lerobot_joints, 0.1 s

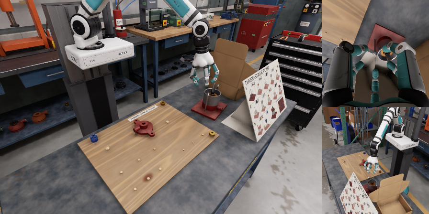R joints -31 37 93 0 38 -37, 600 327 203, 17 11 -98, 36 92 16, 66, tips 0 -42 146, 39 -13 147, 24 33 146, -24 33 147, -39 -13 147. Torso joints 786. Base. Camera 1030 -377 609, -59 56 -59, 68 73 1
{"j1.pos": -31.1, "j2.pos": 37.0, "j3.pos": 93.0, "j4.pos": 0.2, "j5.pos": 38.1, "j6.pos": -36.9, "grip.pos": 42, "thumb_x.pos": 0.0, "thumb_y.pos": -41.6, "thumb_z.pos": 146.2, "index_x.pos": 39.2, "index_y.pos": -12.9, "index_z.pos": 146.5, "middle_x.pos": 24.1, "middle_y.pos": 32.9, "middle_z.pos": 146.2, "ring_x.pos": -24.3, "ring_y.pos": 33.4, "ring_z.pos": 146.8, "little_x.pos": -39.2, "little_y.pos": -12.8, "little_z.pos": 146.8, "t1.pos": 785.9, "forward.pos": 0.0, "left.pos": 0.0, "turn_left.pos": 0.0}

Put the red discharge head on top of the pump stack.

{"j1.pos": -27.6, "j2.pos": 31.0, "j3.pos": 107.1, "j4.pos": 0.8, "j5.pos": 23.6, "j6.pos": -38.4, "grip.pos": 42, "thumb_x.pos": 0.0, "thumb_y.pos": -41.7, "thumb_z.pos": 146.2, "index_x.pos": 39.4, "index_y.pos": -13.0, "index_z.pos": 146.5, "middle_x.pos": 24.3, "middle_y.pos": 33.0, "middle_z.pos": 146.2, "ring_x.pos": -24.6, "ring_y.pos": 33.1, "ring_z.pos": 146.7, "little_x.pos": -39.3, "little_y.pos": -13.2, "little_z.pos": 146.7, "t1.pos": 785.9, "forward.pos": 0.1, "left.pos": 0.0, "turn_left.pos": 0.0}
